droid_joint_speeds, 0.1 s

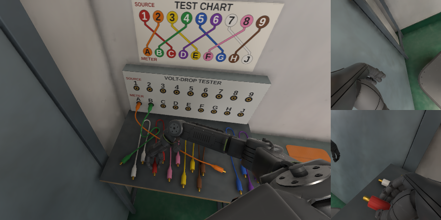R joints 25 38 -49 85 89 -62 -37, 402 -118 910, -41 20 -89, 44 90 0, 15, tips 12 25 104, 20 53 105, 6 54 105, -9 36 47, -18 35 43. L joints -52 5 0 115 0 -46 0, 123 222 793, -34 7 -94, -94 4 34, 81, tips 13 10 103, 18 -89 104, 3 -90 105, -11 -90 102, -24 -88 86. Torso joints 903. Base. Head -26 47. Camera 123 -35 1573, 61 -30 -73, -43 -90 0

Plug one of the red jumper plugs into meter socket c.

[-0.07, 0.05, 0.06, 0.05, 0.03, 0.09, 0.18, 0.99, 0.005, 0.044, -0.023, -0.004, -0.025, -0.005, -0.005, -0.023, -0.003, 0.000, 0.000, 0.000, 0.000, 0.000, 0.000, 0.00, 0.00, 0.00, 0.00, 0.00, 0.00, 0.00, 0.00, 0.000, 0.000, 0.000, 0.000, 0.000, 0.000, 0.000, 0.000, 0.000, 0.000, 0.000, 0.000, 0.000, 0.000, 0.000, 0.000, 0.000, 0.000, 0.00, 0.00, 0.00]
